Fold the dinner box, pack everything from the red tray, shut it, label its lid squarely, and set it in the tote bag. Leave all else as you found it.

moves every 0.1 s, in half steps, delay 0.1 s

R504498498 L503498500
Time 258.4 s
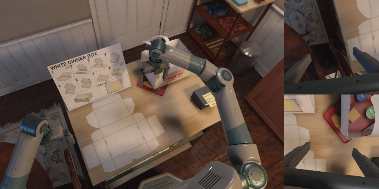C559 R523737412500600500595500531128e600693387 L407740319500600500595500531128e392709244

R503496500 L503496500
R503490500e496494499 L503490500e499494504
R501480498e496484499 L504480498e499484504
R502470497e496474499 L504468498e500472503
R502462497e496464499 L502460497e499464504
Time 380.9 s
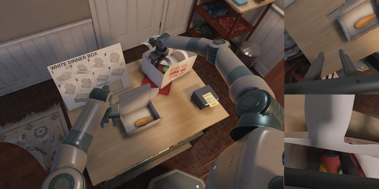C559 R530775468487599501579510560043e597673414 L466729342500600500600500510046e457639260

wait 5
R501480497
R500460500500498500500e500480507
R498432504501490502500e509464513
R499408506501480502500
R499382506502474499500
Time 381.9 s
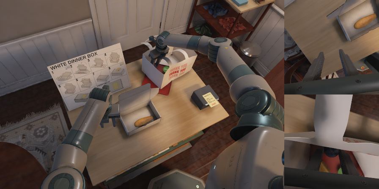C559 R529766469486599501576510564043e600668416 L466729343500600500600500510046e457639260

R499360506502470499500
R501348502502470499500
R505344497502470499500
R514350478502470499500
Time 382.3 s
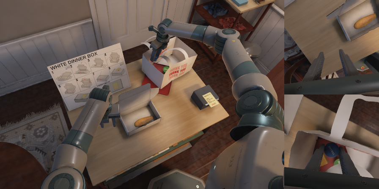C559 R529746470487599500566509575043e605656419 L466729343500600500600500510046e457639260

R526362456502470499500
R544398422502468499500
R559436390502468499500
R570474368500468500500
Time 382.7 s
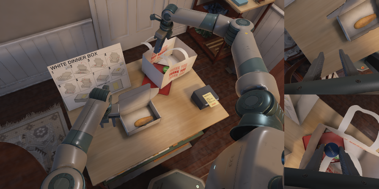C559 R533724462487599500551507586043e618643419 L466729343500600500600500510046e457639260

R571494358500470500500
R563508354500470500500
R552516349499470498500
R546522346499470498500
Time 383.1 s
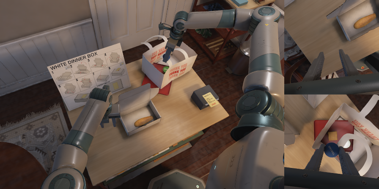C559 R545723439488599500535504594043e631626416 L466729342500600500600500510046e457639260

R539526346499470498500e525468488
R530534347500470500500
R515542347500468500500
R495554354500468500500
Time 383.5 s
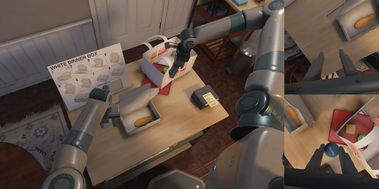C559 R551729411489599499515503599043e634622414 L466729342500600500600500510046e457639260

R477564359499468498500
R460568365500470500500
R447566372502470499500
R422558388503470501500
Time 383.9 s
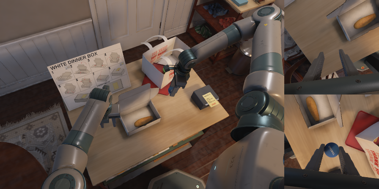C559 R547739391490599497499503600043e626639417 L466729343500600500600500510046e457639261

R399548404503470501500e389656503
R379540417503470501500
R371536423503470501500
R368534425503470501500
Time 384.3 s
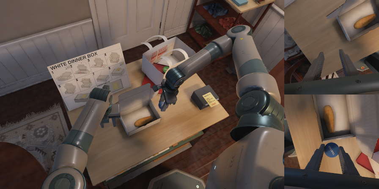C559 R527749373491599496479502598043e606665417 L466729343500600500600500510046e457639261

R367534428503470501500
R365532436504470499500
R366530448504470499500
R385522462503476501500
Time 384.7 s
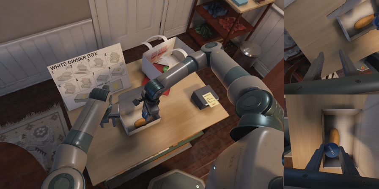C559 R507754364492600496464501593043e581682410 L466729342500600500600500510046e457639261

R411516475503482501500
R449508489501490502500
R477502494
R496498498
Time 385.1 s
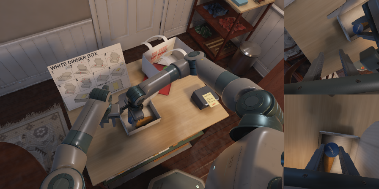C559 R492757360493600496455500589043e570686406 L466729342500600500600500510046e457638261

hold
hold
hold
R501528497
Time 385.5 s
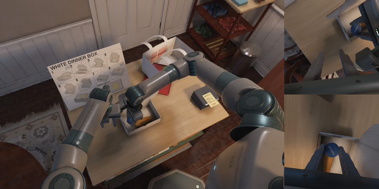C559 R492757360492600496455500589043e570686406 L466729343500600500600500510046e457639261

R502558499
R503582498
R503584501
R502570499501500502500
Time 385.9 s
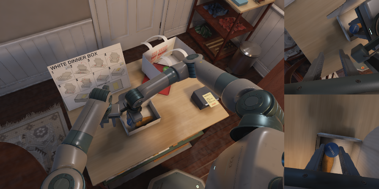C559 R492767360493600496455501589043e571690403 L466729342500600500600500510046e457639261

R500552500
R499530498
hold
hold
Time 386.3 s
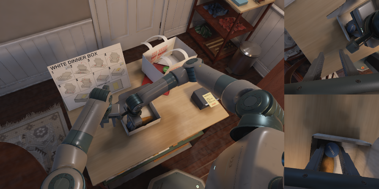C559 R492775360492600496455500589043e572693401 L466729342500600500600500510046e457638261

hold
hold
R503502498500500500515
R503502498500500500511
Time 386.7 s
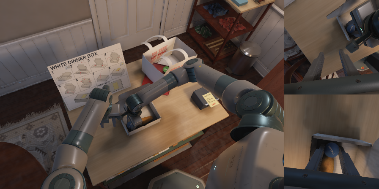C559 R492776360492600496454500589057e572693401 L466729342500600500600500510046e457639261

hold
hold
R502480496
R503450498e493476514
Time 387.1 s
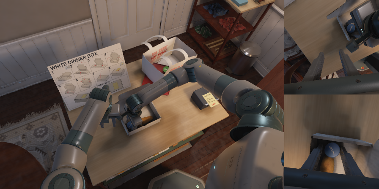C559 R493776360492600496454500589054e572693401 L466729342500600500600500510046e457639261

R513412498501500502513
R531384499
R558378504500500500500
R589390515499504498500
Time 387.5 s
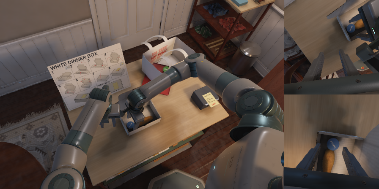C559 R498757361491600496455499589067e575685407 L466729342500600500600500510046e457639261

R616414528499508498500
R631434544499514498500
R635446556499518498500
R635452564499520498500
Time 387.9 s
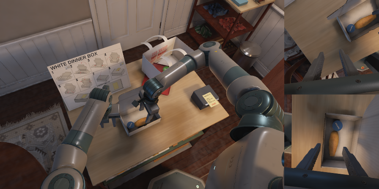C559 R517746367491600497461500592067e594672415 L466729343500600500600500510046e457639261

R625452575497520499500
R612450588497520499500
R595446605497520499500
R581444617497522499500
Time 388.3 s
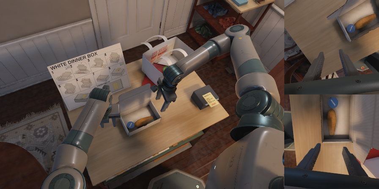C559 R536738382491599496472501596067e617649419 L466729342500600500600500510046e457639261

R569444624497522499500
R561444630497522499500
R546448633497520499500
R522454640500522500500
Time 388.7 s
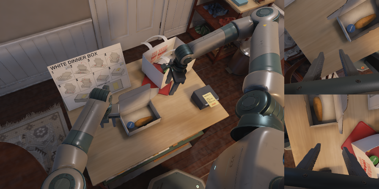C559 R547728407490599495486503599067e631628416 L466729342500600500600500510046e457639261

R498460644500522500500
R477464645500522500500
R463472646500520500500
R452480643500520500500
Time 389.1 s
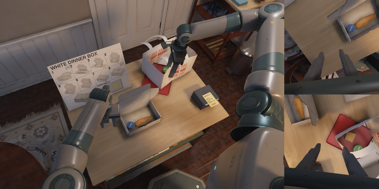C559 R544723429490599496497504600067e630628416 L466729342500600500600500510046e457639261

R443492637500520500500
R434502634500522500500
R435510618500520500500e400592519
R444512593502516499500e408570514
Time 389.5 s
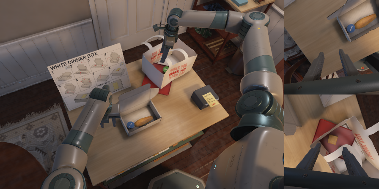C559 R534723453489599495509506599067e618643419 L466729343500600500600500510046e457639260

R461508560503510501500
hold
R494498509
hold
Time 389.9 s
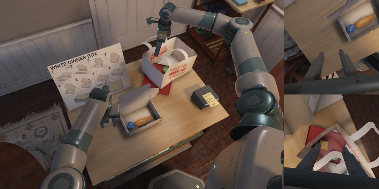C559 R529724461488599496513506599067e610647420 L466729342500600500600500510046e456638260

hold
hold
R501500497
hold
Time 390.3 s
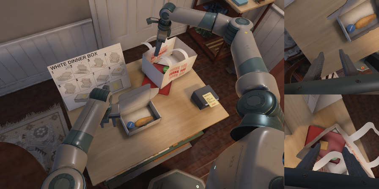C559 R529724461488599496513505599067e610647420 L466729342500600500600500510046e457639260

R499516498500502500500
R497548502500504500500
R493582504499504498500
R495600503
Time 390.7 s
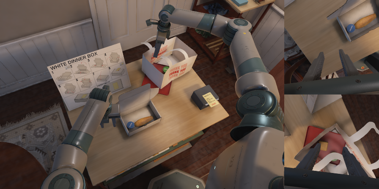C559 R528731462489599496515506599067e608651420 L466729342500600500600500510046e457639260

R497606502
R499604498500502500500
R507604493498502501500
R512602485497500502500
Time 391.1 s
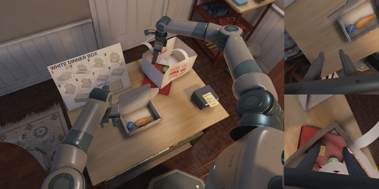C559 R527750462489599495516507599067e603659419 L466729343500600500600500510046e457639260

R520594469494500502500
R530582451489500502500
R540568434485500503500
R546554425485500503500
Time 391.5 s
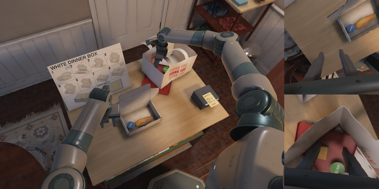C559 R532765456488599489516513598067e605665417 L466729343500600500600500510046e457639260

R541546436488500503500
R527542458
R511534481
R502522492
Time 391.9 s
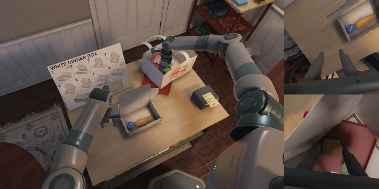C559 R537773448487598484515518597067e609667416 L466729342500600500600500510046e457639260

R501508497
hold
hold
R502496496500500500478
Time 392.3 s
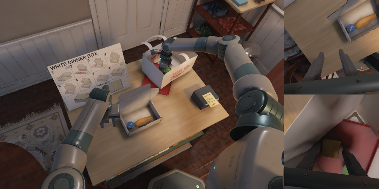C559 R537774448487598484515518597067e608667416 L466729342500600500600500510046e457639260

hold
hold
hold
hold
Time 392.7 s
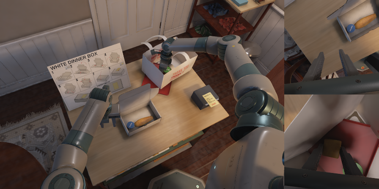C559 R537774448487598484516518597051e608667416 L466729342500600500600500510046e457639260

hold
R501496497500500500491
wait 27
R495472511504500499500
R485448524506500498500
R471434546509500499500
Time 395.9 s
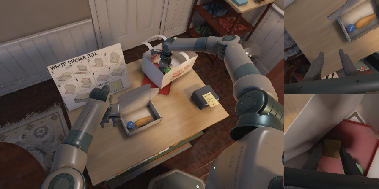C559 R536773448487598485515517597051e608666416 L466729343500600500600500510046e457639260

R463440559511500498500
R458444567513500498500
R459440564515500497500
R468426546513500498500e468478510
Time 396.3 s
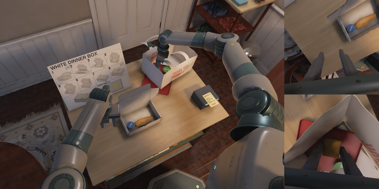C559 R530763459488599490515512598051e602665417 L466729342500600500600500510046e457639260

R481408525509502499500
R492382510504510499500
R502360499503518501500
R512348485502524499500
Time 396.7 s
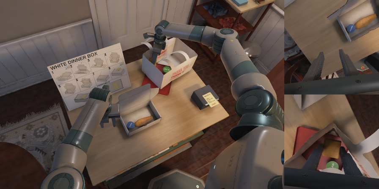C559 R526744464489599496520506598051e603657419 L466729343500600500600500510046e457638260

R526354468500526500500
R550388438500528500500
R574430409500528500500
R588470383500528500500
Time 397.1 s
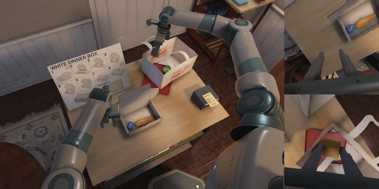C559 R533724456488599500536504593051e618643419 L466729343500600500600500510046e457639260

R589492370500528500500
R575508358500528500500
R559518352500528500500
R547524345499526498500
